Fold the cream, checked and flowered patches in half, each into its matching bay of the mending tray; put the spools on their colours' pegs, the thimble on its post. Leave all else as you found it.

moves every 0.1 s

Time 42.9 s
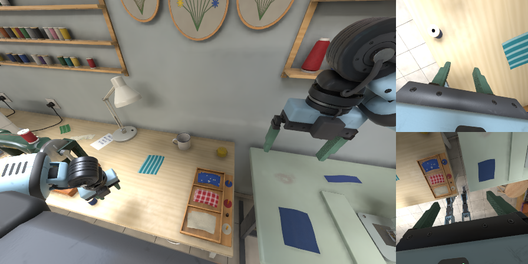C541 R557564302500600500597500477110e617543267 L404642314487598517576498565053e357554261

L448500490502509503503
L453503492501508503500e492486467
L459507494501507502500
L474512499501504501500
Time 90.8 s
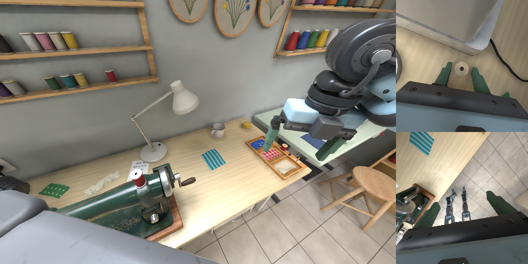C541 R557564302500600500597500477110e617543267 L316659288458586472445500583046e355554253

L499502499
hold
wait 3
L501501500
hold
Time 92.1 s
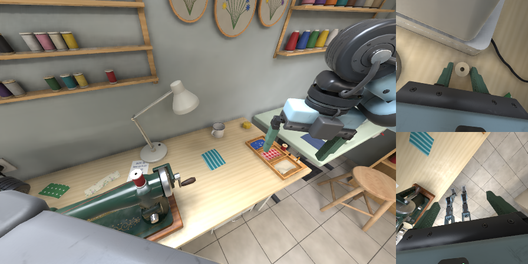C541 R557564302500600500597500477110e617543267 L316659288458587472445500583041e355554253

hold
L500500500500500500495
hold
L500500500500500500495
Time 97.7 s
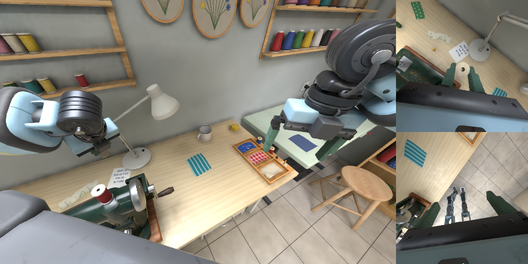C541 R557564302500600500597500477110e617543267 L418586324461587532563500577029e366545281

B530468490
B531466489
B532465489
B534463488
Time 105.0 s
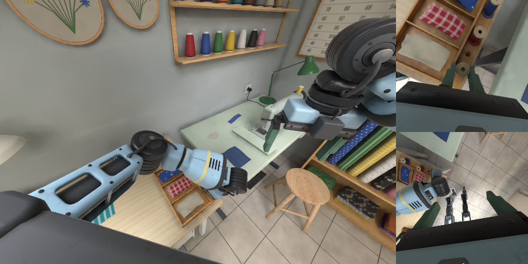C541 R557564302500600500597500477110e617543267 L512654325461586532563500577029e463573310

L500505500
L500506500
L500506500
L500505500
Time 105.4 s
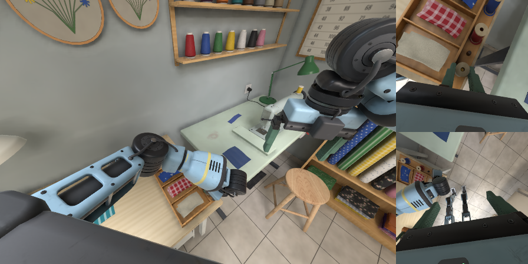C541 R557564302500600500597500477110e617543267 L512657325461586532563500577029e463574310

L500504500
hold
hold
hold
L500500500
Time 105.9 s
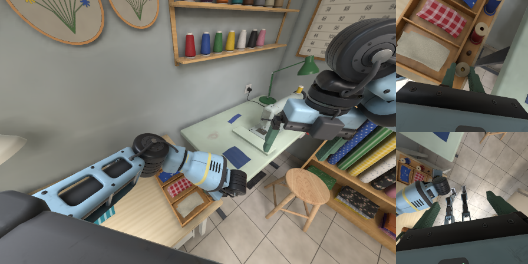C541 R557564302500600500597500477110e617543267 L512657325461586532563500577029e464575310

hold
hold
hold
L500501500500500500513
hold
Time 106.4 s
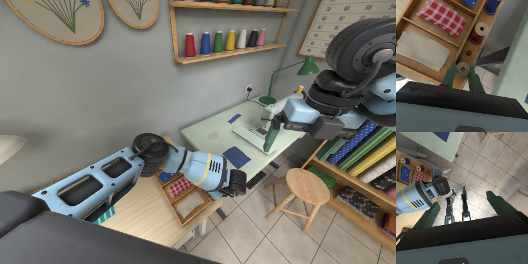C541 R557564302500600500597500477110e617543267 L512657325461586532563500577030e464575310

L500502500
hold
hold
hold
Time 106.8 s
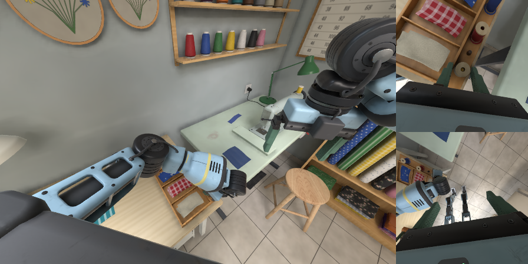C541 R557564302500600500597500477110e617543267 L512657325461586532563500577042e464575309

L500496500
L500487500
L498477500
L494469502
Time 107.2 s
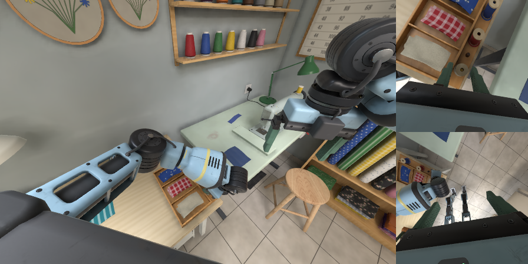C541 R557564302500600500597500477110e617543267 L511650325461586532564500577042e462572311

L486466505
L471472509
L459480512
L453482514
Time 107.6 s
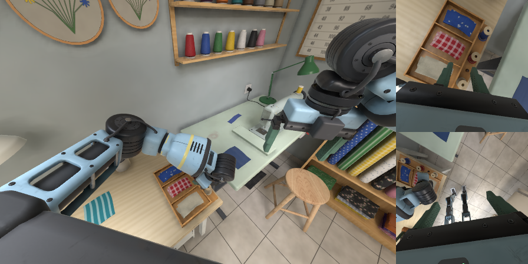C541 R557564302500600500597500477110e617543267 L497639329462586532564499577042e449563316

L454484514
L457485514
L462487512
L472491508
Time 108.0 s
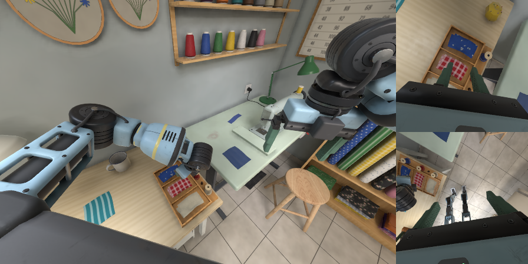C541 R557564302500600500597500477110e617543267 L479632335462586532564499577042e430556318

L482494505
L492497503
L498499501
hold
hold
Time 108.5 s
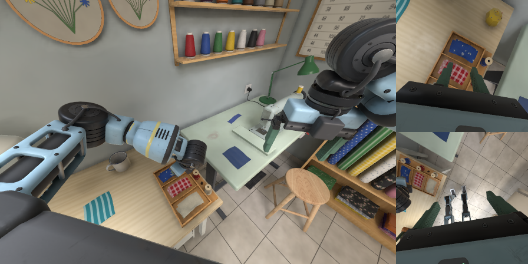C541 R557564302500600500597500477110e617543267 L476631336461586532564500577042e426554318

B499501500
B497503501
B492507501
B487512502
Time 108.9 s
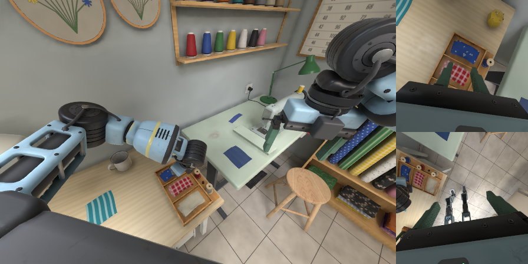C541 R557564302500600500597500477110e617543267 L476631336461586532563500577042e426554318

B483516502
B479520503
B475524504
B471527504
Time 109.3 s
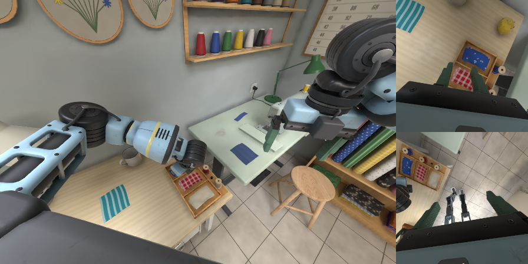C541 R557564302500600500597500477110e618543268 L476631336461586532564500577042e427554319

B468529504
B466532505
B464534506
B462535506
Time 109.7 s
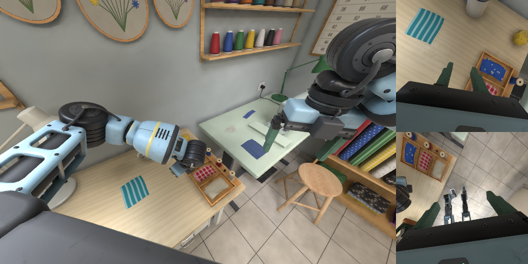C541 R557564302500600500597500477110e619543268 L476631336461586532564500577042e428554319

B461536506
B460537506
B460537506
B461536505
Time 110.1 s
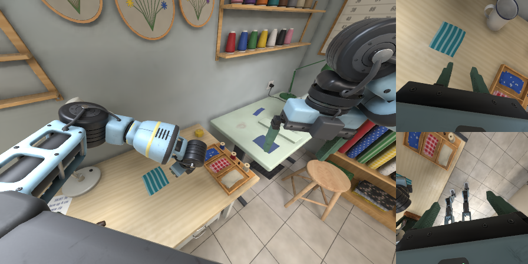C541 R557564302500600500597500477110e620543268 L476631336461586532564500577042e429554320

B462535505
B464534505
B466532505
B468530505
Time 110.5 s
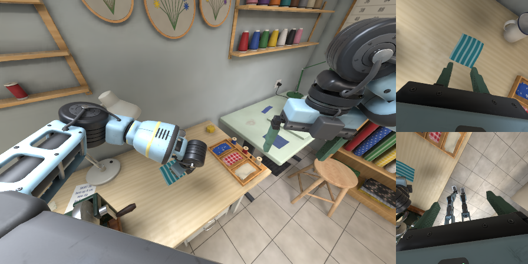C541 R557564302500600500597500477110e619543268 L476631336461586532564500577042e428554319

B471527505
B475524504
B479520503
B483516502
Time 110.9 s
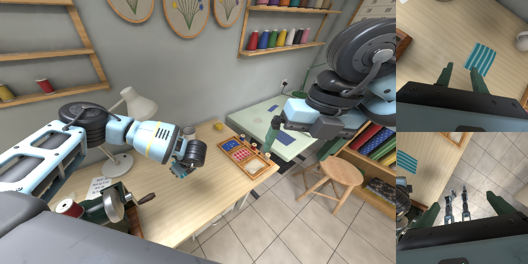C541 R557564302500600500597500477110e618543268 L476631336461586532564500577042e427554319

B487512502
B491508501
B495504501
hold
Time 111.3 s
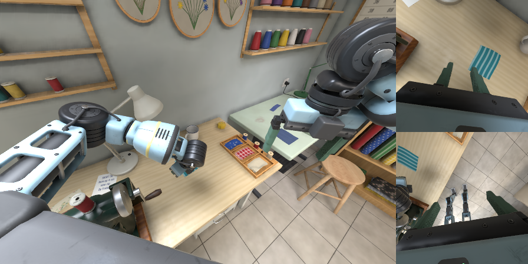C541 R557564302500600500597500477110e617543267 L476631336461586532564500577042e426554318

hold
hold
hold
hold
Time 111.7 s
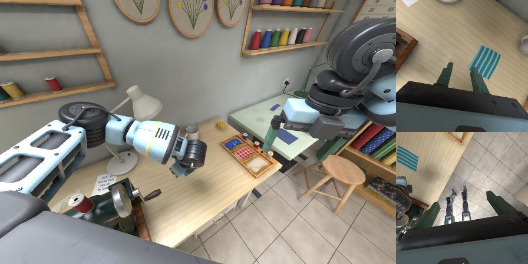C541 R557564302500600500597500477110e617543267 L476631336461586532564500577042e426554318

L492496499498500497500
L483491498495500494500
L473486497493500491500
L466483496491500489500
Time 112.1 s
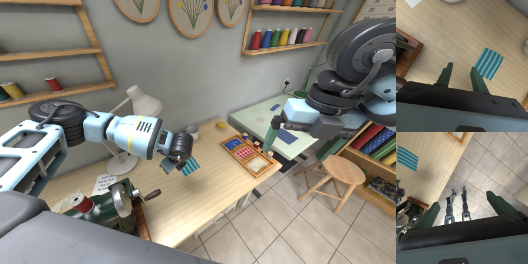C541 R557564302500600500597500477110e617543267 L467627335470592525564499577042e414552315

L461479495489500487500
L459478494488500486500
L460478495489500486500
L460478495489500487500
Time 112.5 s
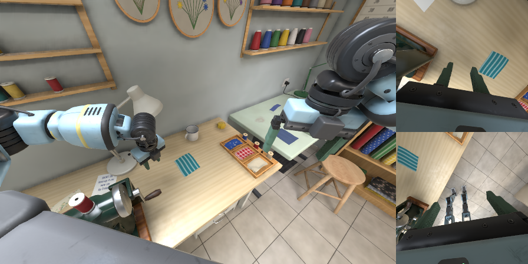C541 R557564302500600500597500477110e617543267 L450617333491599509564499577042e387547302

L459477495488499487500
L458478494488499487500
L456483492491500489500
L454488490494500492500
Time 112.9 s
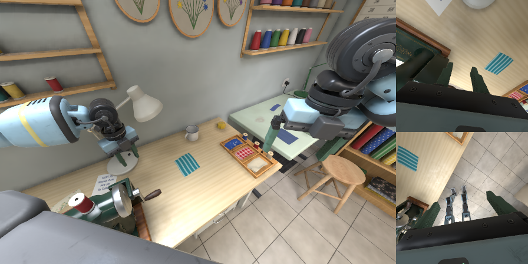C541 R557564302500600500597500477110e617543267 L431608330509599494563499578042e369547285

L453497487497500497500
L452505486500500501500
L453513484502500504500
L455518482503500505500
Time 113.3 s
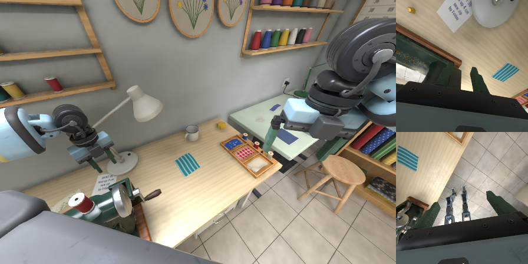C541 R557564302500600500597500477110e617543267 L410611323507600495563499578042e359549267

L457521481
L458523481
L459525481498500499500
L461526481497500497500e494505473
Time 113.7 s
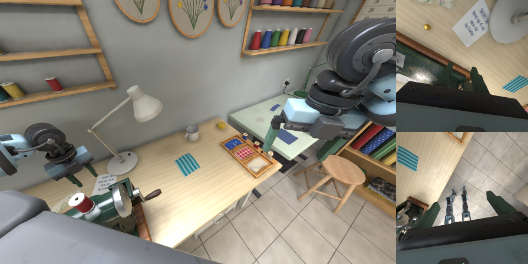C541 R557564302500600500597500477110e617543267 L392622315507600494563500578042e354550252

L462527481496500495500e495506476
L462528481495500494500
L463526481495500494500
L463529480494500494500
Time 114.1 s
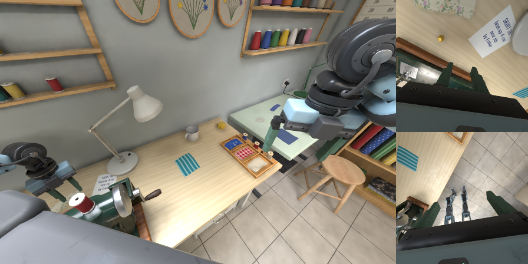C541 R557564302500600500597500477110e617543267 L375634307516598487563500578042e353552244

L463527481495500494500
L464527481495500494500
L468527482495500494500
L474527485496500496500
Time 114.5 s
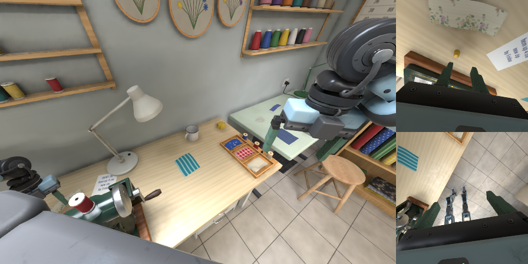C541 R557564302500600500597500477110e617543267 L360646299526594480563500578042e353552245

L487524489498500498500
L498519493
L502511497
hold
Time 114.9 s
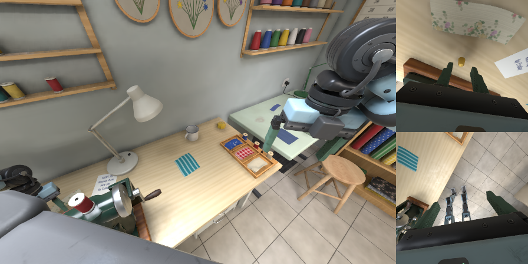C541 R557564302500600500597500477110e617543267 L359653297527594479563500578042e354553249

hold
hold
L502505498
L504511497500500500495
L505514496
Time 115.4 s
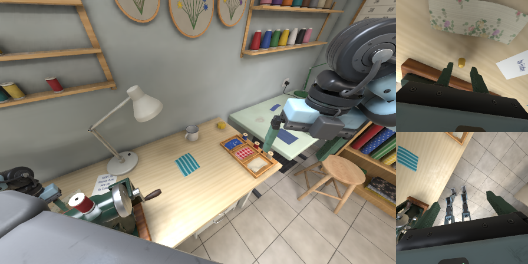C541 R557564302500600500597500477110e617543267 L359656296527594478563500578037e354553250

L506515495500500500497
L506514495
L504512497
L502507498
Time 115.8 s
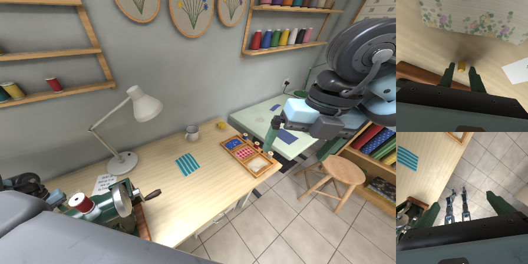C541 R557564302500600500597500477110e617543267 L362662294527594478563500578034e355554253

hold
hold
hold
L500500500500500500492
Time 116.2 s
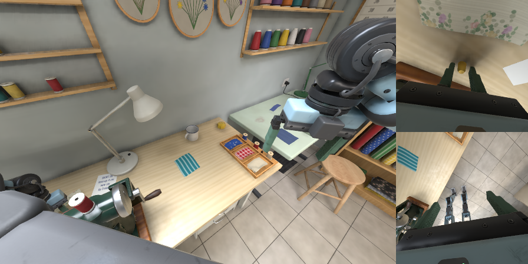C541 R557564302500600500597500477110e617543267 L362662294527594478563500578033e355554253

hold
L500500500500500500492
hold
L500500500500501500492
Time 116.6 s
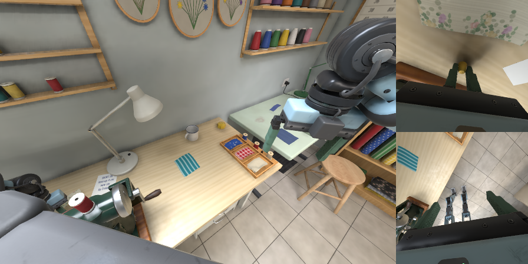C541 R557564302500600500597500477110e617543267 L362662294527594478563500578019e355554253

hold
L500500500500500500500
hold
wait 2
L498490502
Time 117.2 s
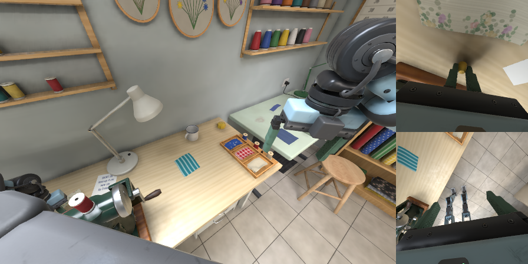C541 R557564302500600500597500477110e617543267 L362662294527594478563500578019e355554253

L497479505
L506470506
L517464506
L525461505
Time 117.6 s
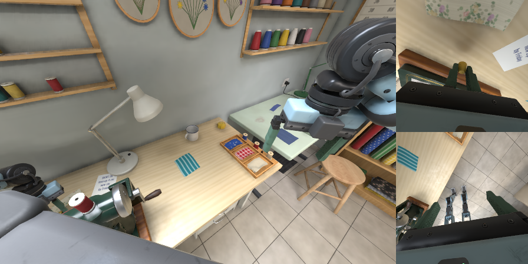C541 R557564302500600500597500477110e617543267 L366648296526594479563500578019e353552246

L530460505
L532460505
L533460506
L532460505
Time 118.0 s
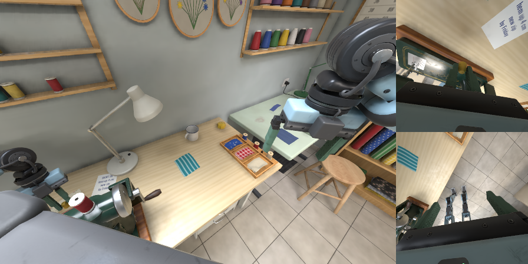C541 R557564302500600500597500477110e617543267 L380630298526594479563500577019e353549239

L533459505
L532460505500499499500
L533461506
L535464509500499499500
